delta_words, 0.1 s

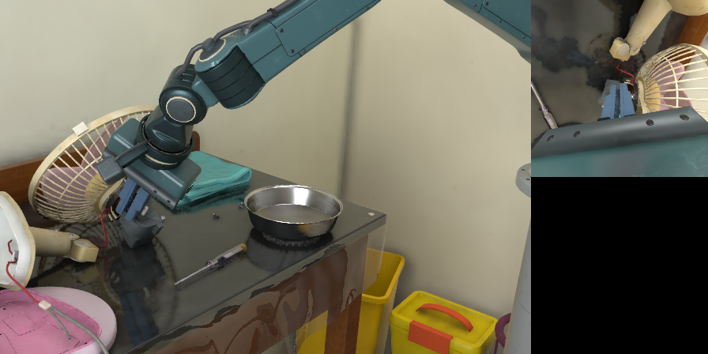R -168 353 809, -40 82 41, -83 -52 22, 5. Camera 426, 1 35 94, 100 -4 0

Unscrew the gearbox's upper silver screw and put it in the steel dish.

R cw 1 open 2
